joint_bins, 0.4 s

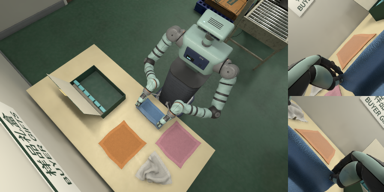R joints 38 19 -28 104 23 -94 73, 580 -112 88, 31 -2 -95, 95 -6 31, 0, tips 12 34 103, 15 47 104, 3 46 104. L joints 47 30 -40 100 32 -85 78, 596 100 87, 31 -2 -95, -95 6 -31, 0, tips 15 -36 103, 22 -47 105, 4 -46 104. Torso joints 237. Base. Camera 949 142 1257, -35 -22 -91, -65 75 7

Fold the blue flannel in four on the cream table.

113 129 121 148 109 130 134 0 128 128 128 128 128 128 128 128 128 112 132 127 150 109 126 136 0 128 128 128 128 128 128 128 128 128 128 128 128 128
